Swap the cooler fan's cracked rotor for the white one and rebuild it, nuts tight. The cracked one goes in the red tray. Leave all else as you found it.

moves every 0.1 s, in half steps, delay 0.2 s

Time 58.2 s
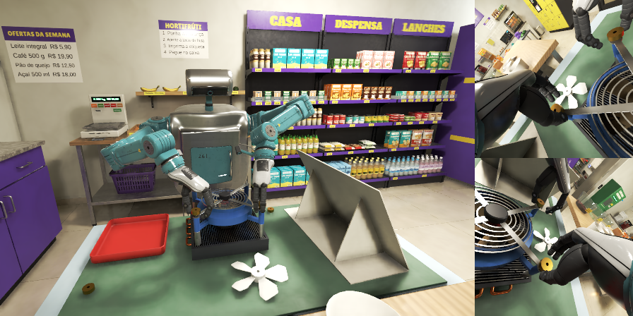C516 R472585403500600500592500461036t513518625i524569625m507569625e399556454 L515585413500600500505500600034t517480625i524431625m506431625e560520493

R533496519t503506499 L532498476498500500500t497496499
R520500533t505505500 L538502494t496499500
R505502542t510502500 L538504512t495502500
R482502535t509497501 L524502530t496504500
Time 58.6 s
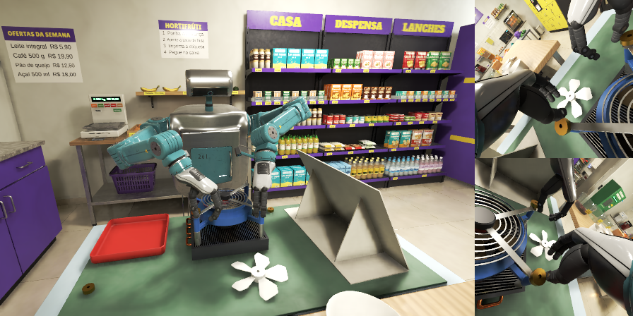C516 R479585403501600500592500461027t507527623i524569625m507569625e402555454 L518585407500600500505500600025t518471624i524431625m506431625e560523492

R465502521t506495501 L507500536t498505501
R461502500t502494501 L487500532t500505501
R465502484t499494501 L474500525
R470502485t496496501 L480498518t503502500e497488503
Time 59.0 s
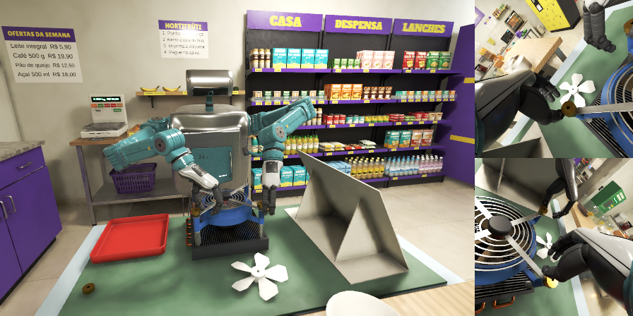C516 R476585409500600500592500461027t520527624i524569625m507569625e395556455 L523585413500600500505500600029t512474624i524431625m506431625e566521496

R478502495t494500500 L491498514t504499500e499488504
R489502502 Lt503498500
Rt498502500 Lt501498500
hold
